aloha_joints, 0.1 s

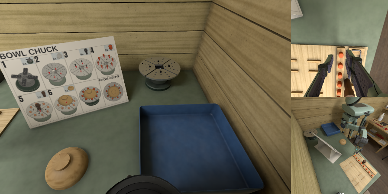R joints -109 103 79 71 80 104 120, 408 568 953, 0 -1 -100, -100 -10 0, 31. Torso joints 598. Base. Head -2 45. Camera 237 -3 1330, 71 -2 -71, -3 -100 0
[-1.907, 1.806, 1.387, 1.247, 1.390, 1.819, 2.090, 0.26, 0.598, 0.000, 0.000, 0.000, -0.035, 0.785]

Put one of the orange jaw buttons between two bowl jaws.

[-1.918, 1.771, 1.413, 1.257, 1.421, 1.779, 2.078, 0.26, 0.598, 0.000, 0.000, 0.000, -0.037, 0.786]
